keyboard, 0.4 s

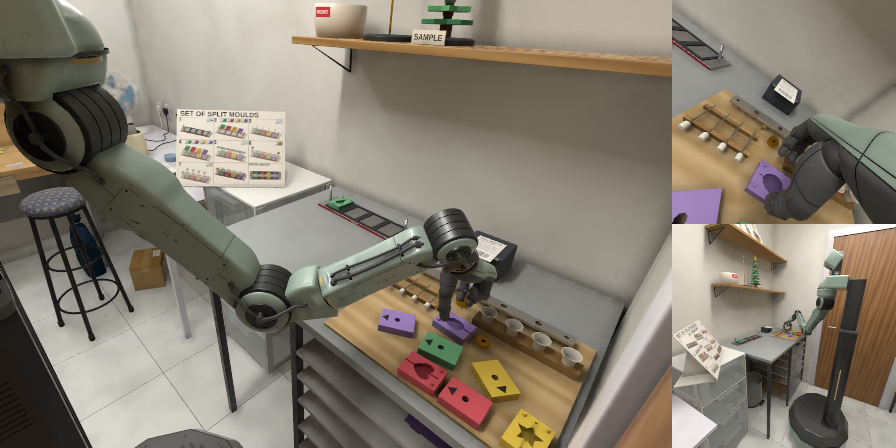R 275 518 603, 1 100 1, 75 -1 66, 59, tips 19 17 149, 31 95 150, 8 95 150, -13 48 80. Base. Camera 594, 2 48 88, 100 -3 0

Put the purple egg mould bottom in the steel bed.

> a1 f38
